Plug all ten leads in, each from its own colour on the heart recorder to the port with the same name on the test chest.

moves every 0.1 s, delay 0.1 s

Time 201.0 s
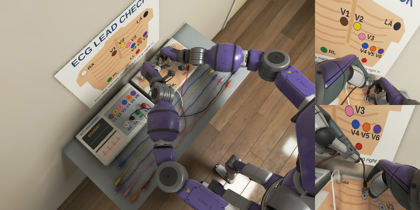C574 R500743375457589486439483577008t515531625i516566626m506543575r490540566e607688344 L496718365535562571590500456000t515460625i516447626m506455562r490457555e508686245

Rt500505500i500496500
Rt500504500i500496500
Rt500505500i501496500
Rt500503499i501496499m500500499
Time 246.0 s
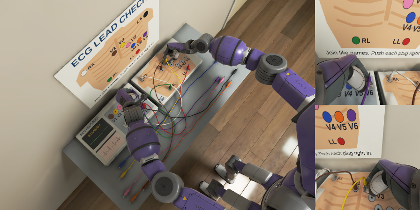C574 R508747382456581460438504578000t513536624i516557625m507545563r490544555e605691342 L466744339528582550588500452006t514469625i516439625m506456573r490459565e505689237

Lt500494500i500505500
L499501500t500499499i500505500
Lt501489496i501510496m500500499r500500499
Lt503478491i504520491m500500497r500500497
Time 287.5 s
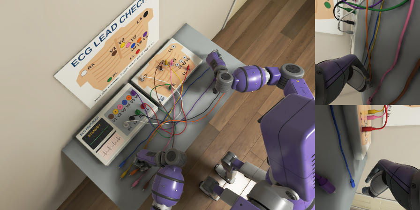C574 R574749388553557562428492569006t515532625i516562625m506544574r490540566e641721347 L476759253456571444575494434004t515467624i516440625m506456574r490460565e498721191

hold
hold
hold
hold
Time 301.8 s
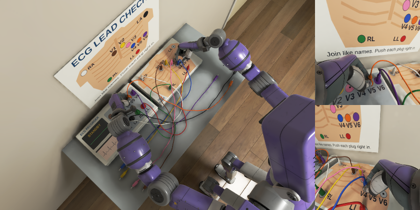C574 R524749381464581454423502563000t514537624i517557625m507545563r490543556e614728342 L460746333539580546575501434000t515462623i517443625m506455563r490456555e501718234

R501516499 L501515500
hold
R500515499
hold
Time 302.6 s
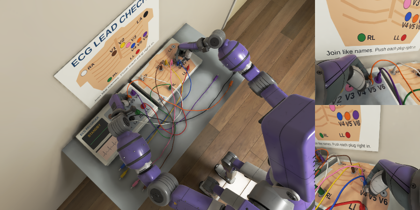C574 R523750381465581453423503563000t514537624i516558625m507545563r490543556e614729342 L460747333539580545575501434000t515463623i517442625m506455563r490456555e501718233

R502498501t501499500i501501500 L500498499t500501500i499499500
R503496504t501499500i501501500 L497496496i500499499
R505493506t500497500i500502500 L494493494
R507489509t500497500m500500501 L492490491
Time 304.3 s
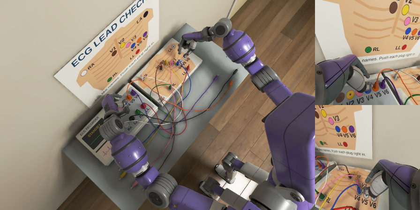C574 R528736387465581453423503563005t515532624i516561626m506544573r490540566e613719344 L456733328539580545575501434005t515468624i515438626m507457574r490460566e501712233

R500482500500500500500e495479495 L500482500e509480509
Re496484494 L501494500499500499500e510485508
R500501499499500499500 L501501500e507494506
L500504500
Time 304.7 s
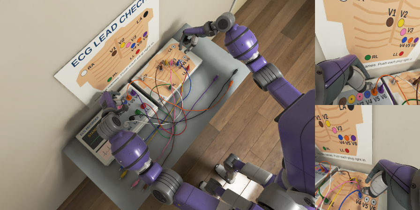C574 R528729387465582454423503563005t515532624i516561626m506543574r490540566e611710342 L456726328539580545575501434005t515468624i515438626m507457574r490460566e505703237

R500501500
hold
hold
R504499498503500499500 L500499496498500502500
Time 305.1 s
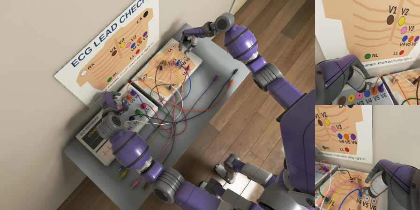C574 R528730387466581453423504563005t515532624i516561626m506543574r490540566e611709342 L456727328539581544575500434005t515468624i515438626m507457574r490460566e506704237

R509499495505500497500 L501500491496500504500
R515498491509499494500 L501500483493500507500
R520498487512499492500 L502501476489499510500
R524498484514499491500 L502500472487499512500
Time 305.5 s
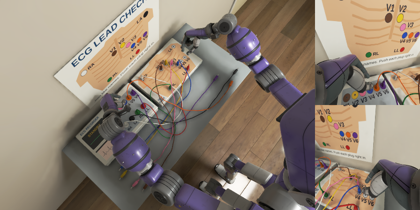C574 R532729385470587460423503563005t515532624i516561626m506543574r490540566e616712341 L456727324534585539575500434005t515468624i515438626m507457574r490460566e505706234

R525499484515498491500 L502501471487500512500
R525499484515498491500 L502501472487500512500
R526499484515499490500 L502502471486499512500
R525499484515499490500 L502502471486499512500
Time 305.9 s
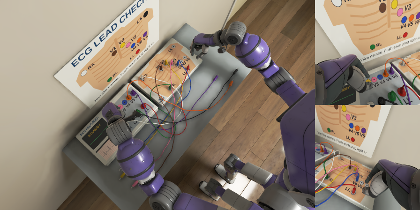C574 R543729379483597481422498562005t515532624i516561626m506543574r490540566e628717341 L456728310516596522576502435005t515468624i515438626m507457574r490460566e503710224

R525500484515498490500 L502502472487500512500
R525502484515498490500 L502504472486500512500
R525504485515499490500 L502506472486499512500
R525508484515499490500 L502509472487499513500
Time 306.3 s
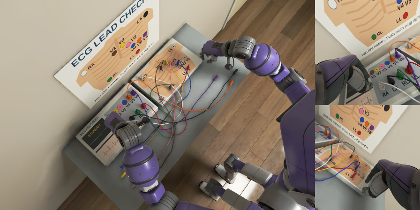C574 R555729373498600505420495560005t515532624i516561626m506543574r490540566e640717340 L456729297497600502576503435005t515468624i515438626m507457574r490460566e502711216

R526511484515499490500 L502511471486499513500
R526512484514499490500 L502511472486499512500
R525512484515499490500 L502512472486500512500
R525512484515499490500 L502513471486500512500
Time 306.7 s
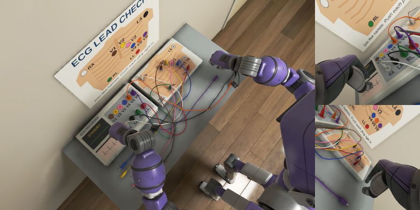C574 R567734367512595528419493558005t515532624i516561626m506543574r490540566e651717338 L457733283478596481576505436005t515468624i515438626m507457574r490460566e502713208

R525513485515499490500 L502513471487499512500
R526514485515499490500 L502513471487499512500
R526513485515499490500 L502512472487499512500
R525513485515499490500 L501514472486499512500
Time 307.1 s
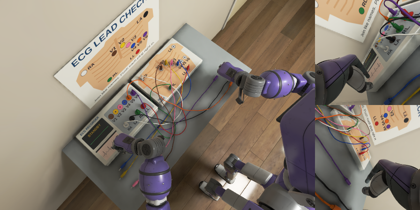C574 R579739361524584549417492554005t515532624i516561626m506543574r490540566e660716335 L457738270461584463576506435005t515468624i515438626m507457574r490460566e503714199

R523514486515499491500 L501515474486499512500e502500486
R518517489514499491500 L501516480487499512500e502502491
R512518492513499492500 L502517488489499511500
R505515496509500494500 L501515495492499507500
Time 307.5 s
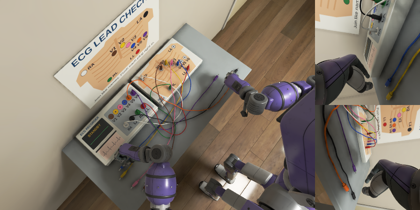C574 R589744356533566567414491551005t515532624i516561626m506543574r490540566e666717331 L457744258447567447575508435005t515468624i515438626m507457574r490460566e504715193

R501510499506500496500 L500510499495500504500
R500505500 L500506500497500502500
hold
hold
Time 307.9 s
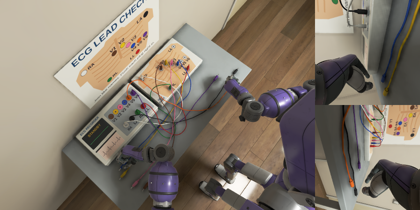C574 R590749355537557574414492550005t515532624i516561626m506543574r490540566e666720329 L457749257443557441575508434005t515468624i515438626m507457574r490460566e506717194

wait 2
R500504500 L500503500
R500509500 L500508500
R500514500 L500514499
R500516500500500499500 L500516499
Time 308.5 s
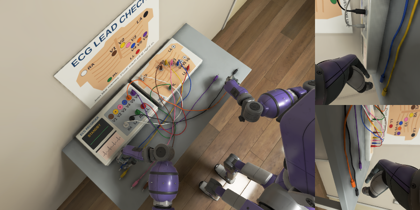C574 R590750355537557573414492550005t515532624i516561626m506543574r490540566e666721328 L457750257443557441575507435005t515468624i515438626m507457574r490460566e506718194

R500517500 L500517499
R499515501 L500516500
R500513500 L500513499
R500511500 L500510500
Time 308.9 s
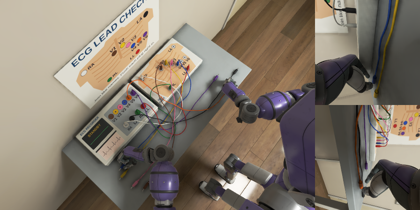C574 R590757355538557573414492550005t515532624i516561626m506543574r490540566e666723326 L457757256443557441575507435005t515468624i515438626m507457574r490460566e508721194

R500508500 L500508500
R500505500 L500505500
L500502500
hold
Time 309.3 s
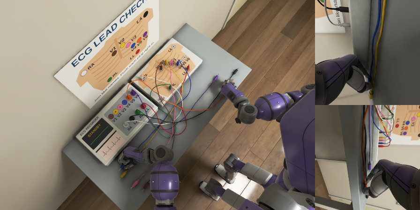C574 R590761355538557573414492550005t513532624i516561626m506543574r490540566e666724325 L457761256443557441575507435005t514468624i515438626m507457574r490460566e509722195

Rt502499500i499501499 Lt502501500
Rt503499500
Rt503499501 Lt503501501
Rt504499501
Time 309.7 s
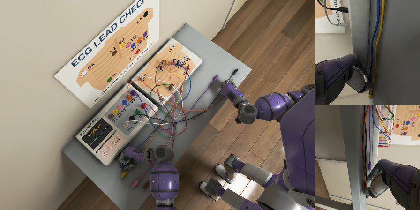C574 R590761355538557573414492550005t513532624i515561625m506543574r490540566e666724325 L457761256443557441575507435005t513468624i515438626m507457574r490460566e509722195

Lt504501501
Rt504498501
Rt503503500i500498500 Lt503496500i501505500
Rt502505500i500497501 Lt502495500i501506500
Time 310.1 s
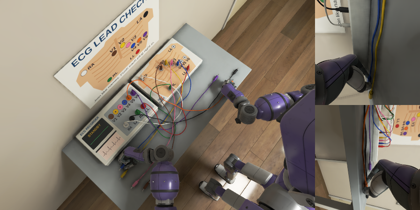C574 R590761355538557573414492550005t513533624i515562625m506543574r490540566e666724325 L457761256443557441575507435005t514468624i515438626m507457574r490460566e509722195

Rt502505500 Lt502494500i501507500
Rt502506500i501496500 Lt501497499i500503499
Rt502503499 Lt502493498i501507497m500500499
Rt503508498i502491498m500500499r500501499 Lt503489496i502511495m500500497r500500497
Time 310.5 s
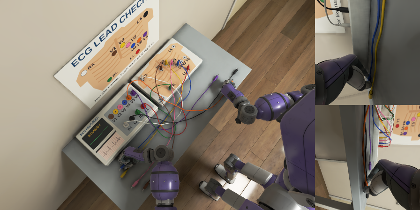C574 R590761355538557573414492550001t513535625i516560626m506543574r490540566e666724325 L457761256443557441575507435001t513466625i516442627m507457574r490460566e509722195

Rt503513496i502487496m500500497r500500497 Lt503487496i502513496
Rt503514496i502486495 Li502512496m500500497r500500497
Rm500500497r500500497 Lm500500497r500500497
Rm500500497r500500497 Lm500500497
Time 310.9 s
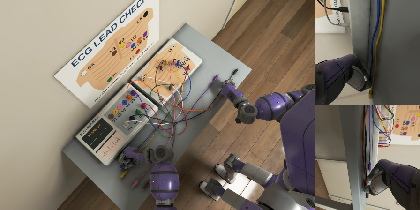C574 R590761355537557573414492550000t513537624i516559626m506543572r490540563e666724325 L457761256443557441575507435000t513465624i516443626m507457571r490460563e509722195

Rm500500497 Lm500500497r500500497
Rm500500497r500500497
Lm500500497r500499497
Rt504516494i503484494m500500497r500501497 Lt504484495i503514495m500500497
R500500500t504518493i503482493m500500497 L500500500t504483494i503516494m500500497r500499498
R500499500m500500497r500501498 L500499500m500499497r500499499
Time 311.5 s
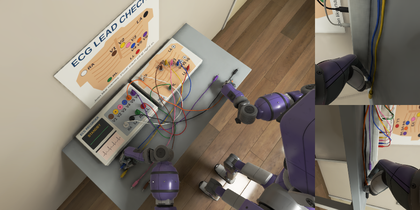C574 R590761355537557573414492550000t513537624i516559626m506544567r490541558e666724325 L457761256443557441575508435000t513465624i516443626m507456566r490459558e509722195

R500498500t503516494m500500497r500501499 L500498501i502517493
R500495500t502512497i502488496m500501498r500501499 L500495500t503484495i502516494r500499499
R500491500t502508498i501491497r500502499 L500491500t502489497i501511496m500499499r499499499
R500490500r500501500 L500490500t501492498i501507498
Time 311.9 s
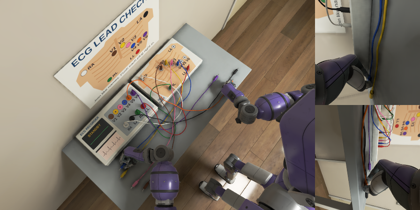C574 R590760355537557573414493550000t513537624i516558626m507544563r490542556e666724326 L457760256443557441575507434000t514465624i516443626m507455563r490458556e508721194

R500494500t502509497 L500494500m500500501
Rm500500501 Lr500500501
Li501508497
hold
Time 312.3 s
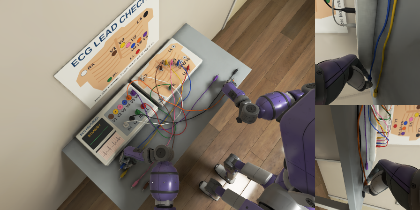C574 R590757355537557573414492550000t514536625i516558626m507545563r490543556e666723326 L457757256443557441575507434001t514465625i516442626m507455563r489457556e508721194

R500499501499500500500t502511497i502490497 L499499500501500500500t501491497i501509497
R499495501498500501500m500500499 L499495501502500499500e496495498
R497489502496500503500 L500488504504500497500m500500499r500500499
R491481506491500506500 L500479510507500493500i502510497
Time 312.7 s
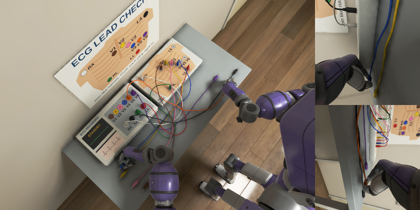C574 R590756355537558572414493550000t514537625i516559626m507545564r490543556e666723327 L457756256443559442575508435001t514465624i516443626m507455564r489457557e507720194

R485475510487500508500r500500499e494487515 L499472517511501490500
R480472512485501509500e489488516 L498469523513501488500
R476470514484501509500 L498467527514500487500i501509497
R475469515484500510500 L498466528514500487500t501490497
